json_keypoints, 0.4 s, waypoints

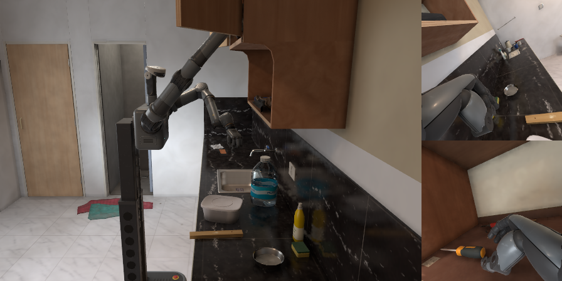R 594 -107 1097, 23 81 -54, 94 -4 34, 42, tips 17 18 123, 26 77 124, 6 77 125, -13 41 66. L 540 -139 453, 2 -23 -97, -46 86 -21, 0, tips 23 -44 81, 23 -47 124, 6 -44 75, -13 -40 67. Camera 406 -1946 961, 0 97 -24, 100 0 0
{"right": {"points": [567.2, -204.2, 1161.4, 565.2, -105.5, 1086.4, 623.5, -108.0, 1107.2], "thumb": [16.8, 18.2, 123.4], "index": [26.3, 76.7, 124.4], "middle": [5.6, 76.6, 124.6], "ring": [-13.1, 40.5, 66.4]}, "left": {"points": [537.9, -112.2, 569.7, 535.5, -130.6, 450.7, 544.7, -147.9, 454.9], "thumb": [23.5, -44.3, 80.8], "index": [23.5, -47.3, 123.9], "middle": [5.6, -44.0, 75.0], "ring": [-13.1, -40.4, 66.8]}}

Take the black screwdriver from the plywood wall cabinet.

{"right": {"points": [578.1, -165.7, 1143.5, 573.6, -66.8, 1068.8, 632.8, -69.4, 1087.8], "thumb": [16.8, 17.3, 123.4], "index": [26.3, 75.6, 124.4], "middle": [5.6, 76.7, 124.1], "ring": [-13.1, 40.3, 67.3]}, "left": {"points": [538.0, -111.3, 569.8, 535.5, -129.7, 450.8, 544.7, -147.0, 455.0], "thumb": [23.9, -44.2, 81.6], "index": [23.8, -46.5, 123.9], "middle": [5.6, -44.1, 74.8], "ring": [-13.0, -40.4, 66.7]}}
